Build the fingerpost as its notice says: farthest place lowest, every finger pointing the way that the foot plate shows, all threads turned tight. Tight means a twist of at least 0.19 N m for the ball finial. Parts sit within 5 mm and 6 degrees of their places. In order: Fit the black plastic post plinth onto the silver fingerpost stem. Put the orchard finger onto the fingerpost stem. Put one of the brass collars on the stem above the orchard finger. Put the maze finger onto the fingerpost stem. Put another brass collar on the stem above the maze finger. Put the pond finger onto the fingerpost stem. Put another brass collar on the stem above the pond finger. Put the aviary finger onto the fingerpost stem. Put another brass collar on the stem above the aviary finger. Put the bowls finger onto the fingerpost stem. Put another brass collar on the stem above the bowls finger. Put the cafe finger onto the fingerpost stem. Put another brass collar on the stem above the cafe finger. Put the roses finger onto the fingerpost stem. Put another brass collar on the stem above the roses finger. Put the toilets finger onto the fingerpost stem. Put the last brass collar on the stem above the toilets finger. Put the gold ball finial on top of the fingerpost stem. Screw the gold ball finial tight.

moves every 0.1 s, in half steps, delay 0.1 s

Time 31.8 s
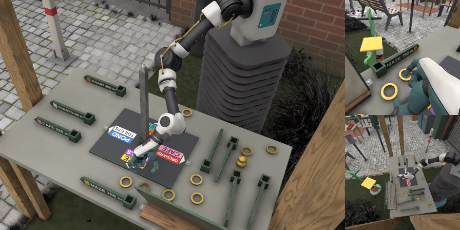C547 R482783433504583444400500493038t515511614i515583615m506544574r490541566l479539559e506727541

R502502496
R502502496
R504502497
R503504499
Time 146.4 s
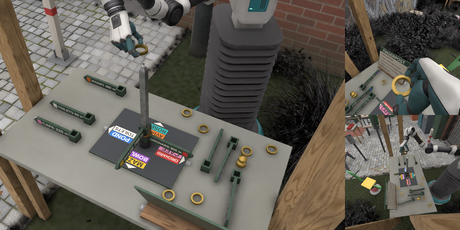C547 R480666475555583495490500400028t515518607i516577607m506545562r490543556l478541551e503670549

hold
hold
hold
R504510511
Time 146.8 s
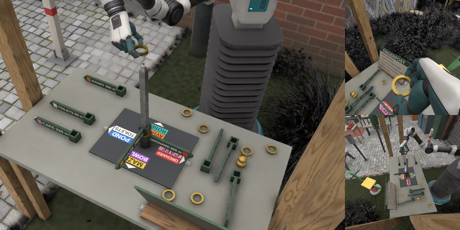C547 R481666474556583495490500400028t515518607i516577607m506545562r490543556l478541551e503669548

R505524516
R506536523500502500500
R510536530
R511538528
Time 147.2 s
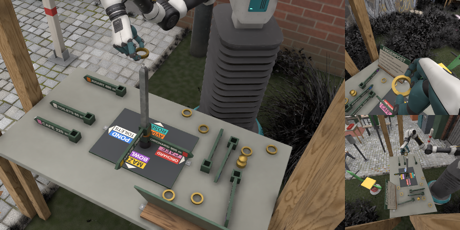C547 R481673478555583494490500401028t515518607i516577607m506545562r490543556l478541551e498680555

R508534520
R506520510
hold
Rt502510497
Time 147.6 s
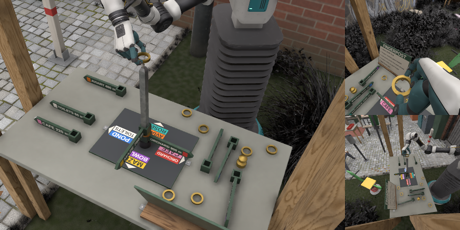C547 R482678480555583494490500401028t515518607i516577607m506545562r490543556l478541551e494685561

hold
hold
hold
hold
R500496504
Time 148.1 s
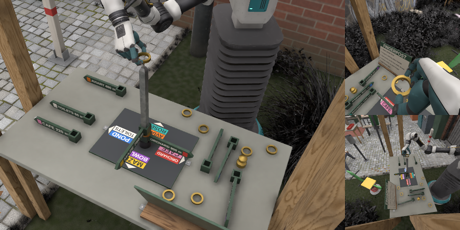C547 R482678480556583494490500401028t517518607i516576607m506545562r490543556l478541551e494685561

hold
hold
R503496504
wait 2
R503514504498502499500
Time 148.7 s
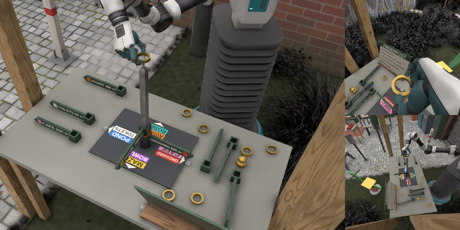C547 R482678480556583494490500401028t517518607i516576607m506545562r490543556l478541551e494685561

R504532502
R503542504
R503542504
R503542504
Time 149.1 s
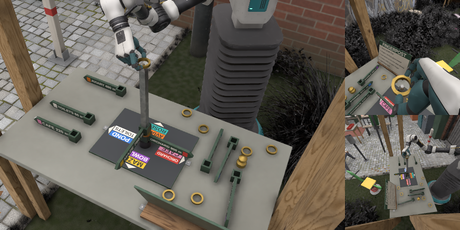C547 R482686480556583493489500401028t517518607i516576607m506545562r490543556l478541551e491689567

R504542502
R503544504
R503548504
R503562504
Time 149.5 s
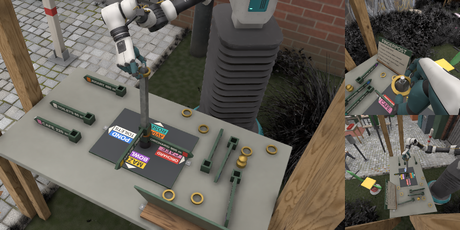C547 R482696480556583493489500401028t517518607i516576607m506545562r490543556l478541551e489693573

R503576504
R503592504
R503600504
R501608503t500510497
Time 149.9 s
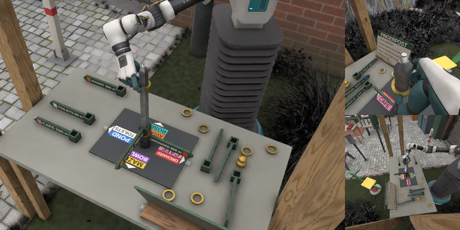C547 R482712480556583493489500401028t517518607i516576607m506545562r490543556l478541551e487696578

R501608503
R502608501
R504606502
R504606502
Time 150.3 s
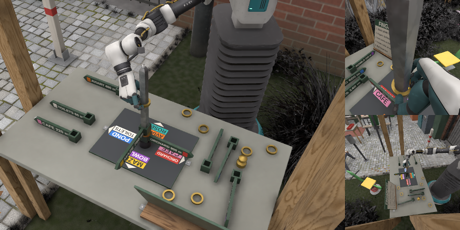C547 R482737480556582493489500401028t516518607i516576607m506545562r490543556l478541551e490706580

R503606504
R504596502
R504584502
R502562501
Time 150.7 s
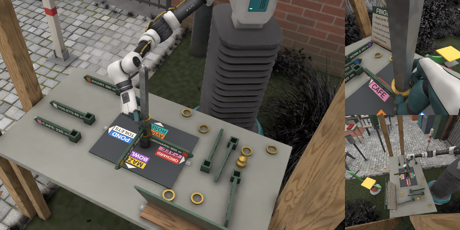C547 R482758480556582493489500401028t516518607i516576607m506545562r490543556l478541551e496713577

R501542503
R503518504
R503502504
hold
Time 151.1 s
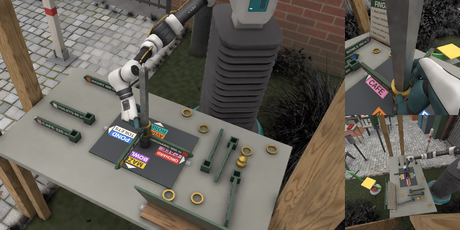C547 R482764480556583493489499401028t517518607i516577607m506545562r490543556l478541551e498715575

hold
Rt499507498i501491498
Rt500502499i501497499
Rt500499500i500501500
Rt499497502i499503502
Rt499494505i499504505
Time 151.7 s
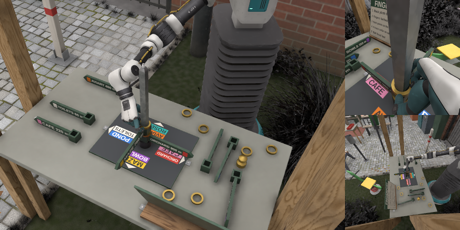C547 R482765480556583493489500401029t517517607i516578608m506545562r490543556l478541551e498715575

Rt497493507i499506508m500499505r500498504l500500503
Rt498496504i499507508m500498507r500499504l500499503
Rt499498503i499503504m500499508r500498507l501498506
Rt500500501m500500506r500500504l500499504
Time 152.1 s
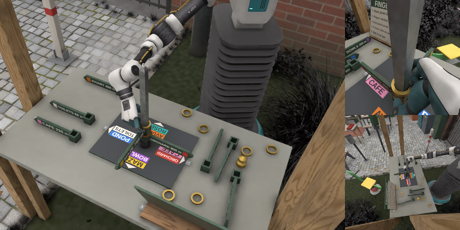C547 R482765480556583493489499401039t515511613i515584616m506544567r490542559l478541553e498715575

R503492504i500498499m500500505r500500503l500500503
R501488503r500500502l500500502
R491474504i500498498m500500503r500500502
R477460511
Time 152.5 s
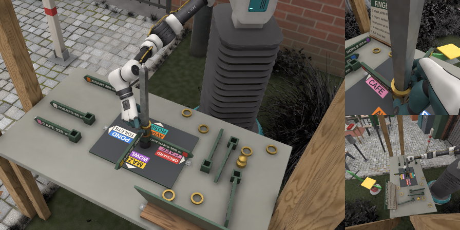C547 R482764480556583493489500401038t515511614i515584616m506543574r490541564l478540558e498714576

R462466535501496503500i500500499r500500501l501500501
R452486561504490504500r500499501
R454518584508486506500m500500499
R462542590508486506500r500499501l500500501
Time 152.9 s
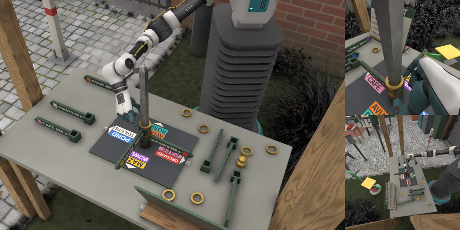C547 R473760488554584497493501400038t515511614i515583615m506544575r490541565l479540559e492709580

R474558592509484509500
R487562589508484511500
R507568589507484513500
R530566580506484514500
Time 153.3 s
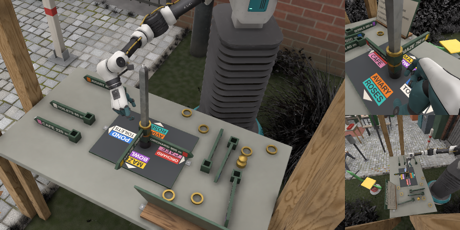C547 R468773506549587508504507400038t515510614i515583615m506544574r490540566l479539560e489709591

R565554557504486515500
R594536531500488513500
R615518511496488512500
R623500496495486511500
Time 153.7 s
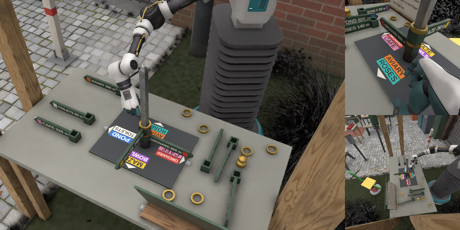C547 R481783517539591514512510401038t515510614i515583615m506544574r490540566l479539560e485707604

R623484487493482510500
R619472486493480510500
R614460487495476511500
R607450491494470513500
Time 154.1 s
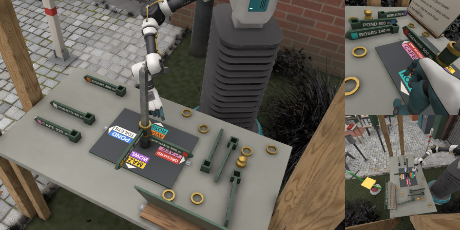C547 R505780514530594514524507403038t515510614i515583615m506544574r490540566l479539560e487711608

R597442495494464513500
R589438497492462512500
R578442496493462510500
R571446493493462510500
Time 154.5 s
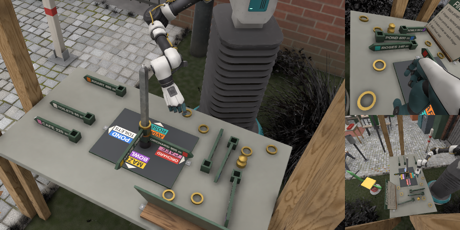C547 R524769513518597515547505412038t515510614i515583615m506544574r490540566l479539560e491717605

R568452485491462509500
R569458474489462508500
R571468457488462505500
R572480440485464504500
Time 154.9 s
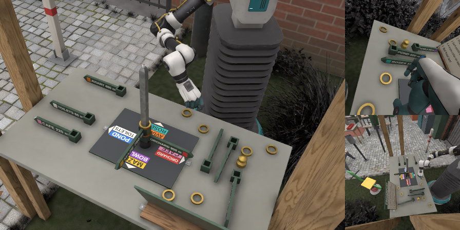C547 R537760509508599512568503427038t515510614i515583615m506544574r490540566l479539560e506732594

R573494425485466499500
R571508415486470497500
R565518410486476497500
R563526406487482496500
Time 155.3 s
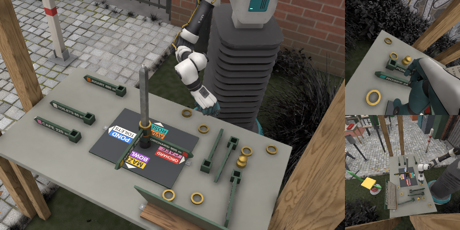C547 R551761493507600503583496444038t515511614i515583615m506544574r490540566l479539560e531740575

R557530408487486494500
R551534411487488494500
R541532422489492495500
R532526436491494496500
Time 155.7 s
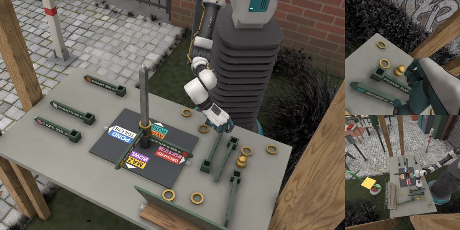C547 R562767474511599496588489454038t515511614i515583615m506544574r490540566l479539560e545735560

R521518454493498496500
R514512471495500497500
R507506486
hold
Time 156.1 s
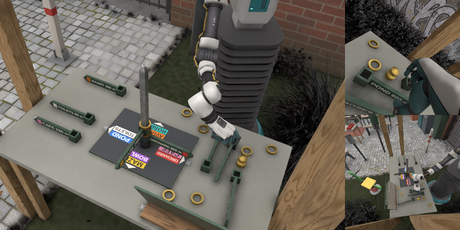C547 R567772465514599493589485456038t515511614i515583615m506544574r490540566l479539560e549731554

hold
R501496503
R501496503500500500500
Rt500499501i500501502m500500501
Rt501495505i502507507m499501512
Rt503488509i503515510m499510532
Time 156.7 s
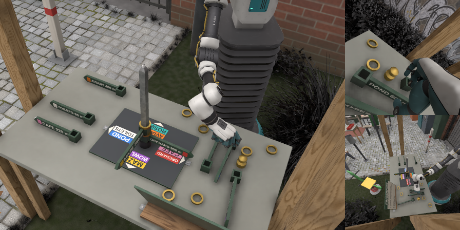C547 R567772464514599493589484456039t515510615i515584616m506543575r490540566l479539560e549731554

Rt500483508i504519507m499539547
Rt497484503i506513502m501559537
Rt499490500i504503500m501552517
Rt500495499i504501500m501526501
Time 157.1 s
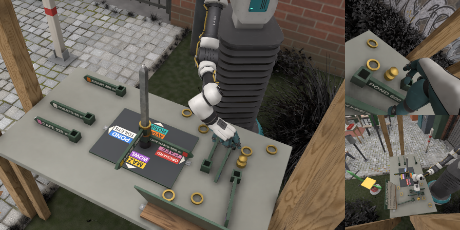C547 R567772464514599493589484456090t514491623i520604625m506589626r490540566l479539560e549731554

Rm500509499
Rm500503500
Rt500508502i501496501m500493501
Rt500517502i501488501m500487501
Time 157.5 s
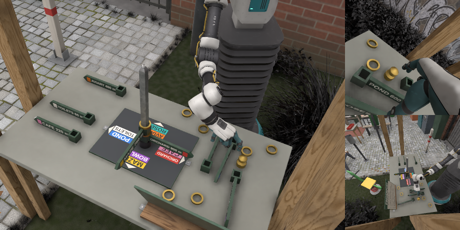C547 R567772464514599493589484456096t515488623i523605624m506606625r490540566l479539560e549731554

R502498501t500516501i500487500m500488500
Rt500511500i500490500m500489500
Rt500510500i500490500m500489500
Rt500513500i500488500m500488500
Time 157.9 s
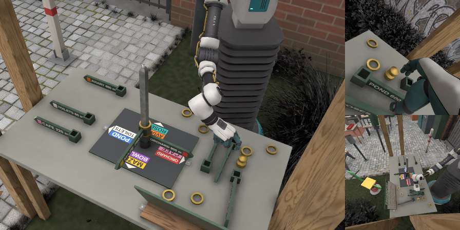C547 R567772464514599493589485456069t515506625i524590626m506590626r490540566l479539560e549731554

Rt500512500i500490500m500488500
Rt500510500i500489500m500489500
Rt500504499i500497500m500496499l500500499
Rt500500499i500496500m500497500l500499500
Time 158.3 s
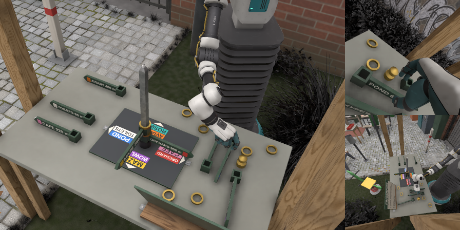C547 R567772464514599493589484456041t515520625i524576626m506575626r490540566l479539560e549731554

Rt500505499i500495499m500496499
Rt501516497i499490498m500490498r500500497l500500498
Rt500501501i500498500m500499500r500501500l501500500
Rt500496501r500500501
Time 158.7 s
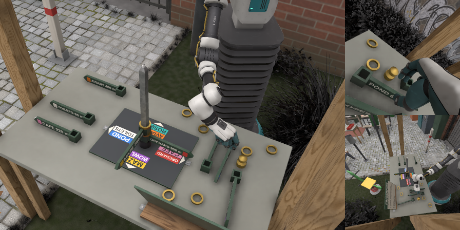C547 R567772464514599493589484456025t515529623i523569624m506568624r490540565l478539558e549731554

Rl500500501
R503498504
R503500504
R504502502
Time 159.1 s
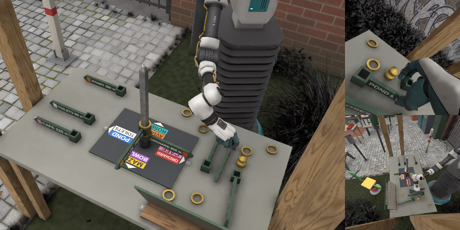C547 R567772464514599493589485456035t515522624i524572625m506572625r490540566l478539559e549731554

R502502501
R502502501
R501504503
R504508502
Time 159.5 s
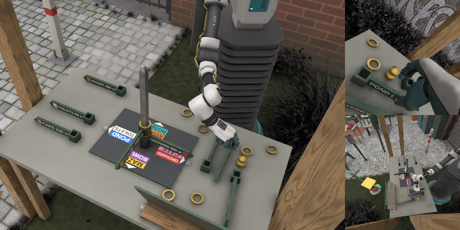C547 R567773464514599493589484456036t515522624i524572625m506572625r490540566l478539559e549731554

R505516503
R506530501
R507544499
R509550500
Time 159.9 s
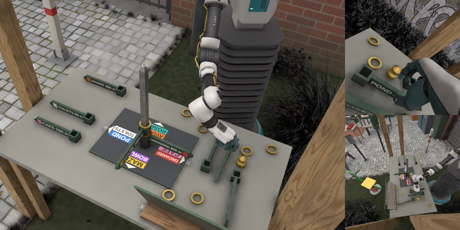C547 R567779464514599493589485456036t515522624i524572625m506572625r490540566l478539559e550731553

R509548500
R509538500
R507528499
R504514500
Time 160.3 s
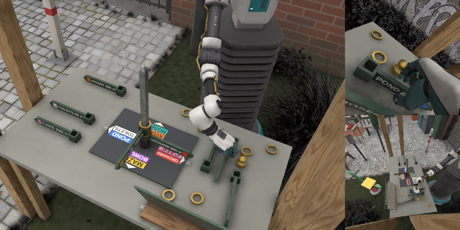C547 R569788463514599493589484456036t515522624i524572625m506572625r490540566l478539559e552729551

R501504503
hold
hold
hold
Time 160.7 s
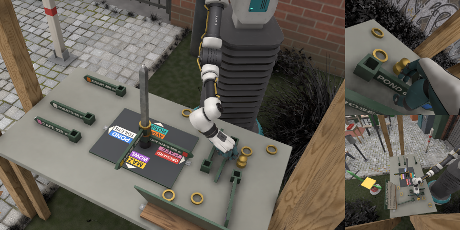C547 R569790463514599493589484456036t515522624i524572625m506572625r490540566l478539559e552729551

hold
hold
R503496499
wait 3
Rt501514500i498494500m498493501
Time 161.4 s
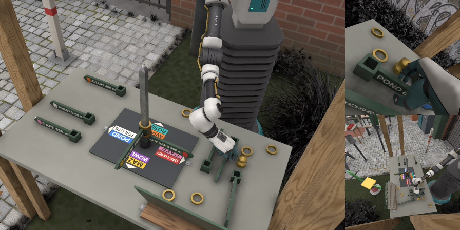C547 R569790463514599493589485456036t515522624i524572625m506572625r490540566l478539559e552729551

Rt503522497i498487497
Rt503524495i499487496m498493501
Rt504524492i499487495m499492500
Rt503524491i499487495m500492500
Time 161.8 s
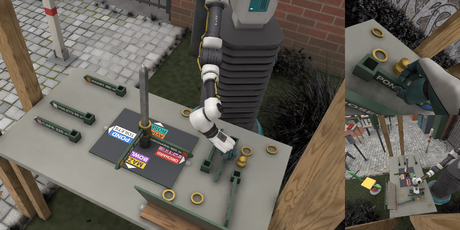C547 R569790463514599493589485456008t518541622i522563624m504564627r490540566l478539559e552729551

Rt503526488i499487495m500491499
Rt503528485m501490498
Rm501489497
Rm501489496
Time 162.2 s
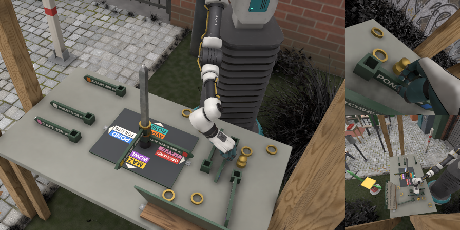C547 R569790463514599493589485456006t518543622i523564624m504564629r490540566l478539559e552729551

Rt503525486i499485494
hold
hold
R501478503
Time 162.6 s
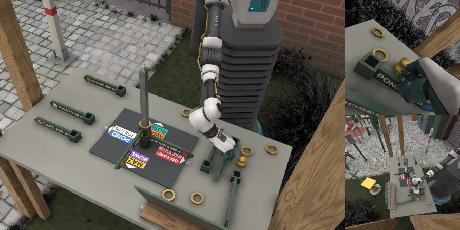C547 R569790463514599493589484456006t519544622i523565624m504564628r490540566l478539559e552729551

R501458503
R500434500
R501420498498502504500
R499412493499506506500
